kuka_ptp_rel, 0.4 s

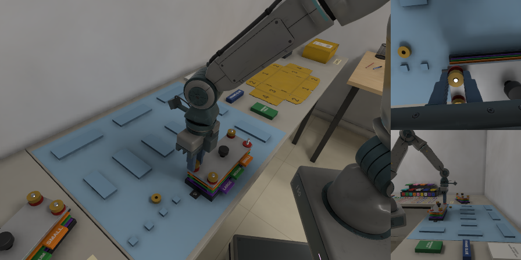R joints -9 22 -19 120 11 39 16, 476 -59 88, 0 0 -100, -56 -83 0, 23. Torso joints 470. Base. Camera 483 361 543, 0 -77 -63, -99 -8 9

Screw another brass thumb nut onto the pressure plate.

PTP_REL {A1 -11.02, A2 2.38, A3 -13.25, A4 -0.11, A5 8.43, A6 1.60, A7 43.92}
GRIP(13.2)
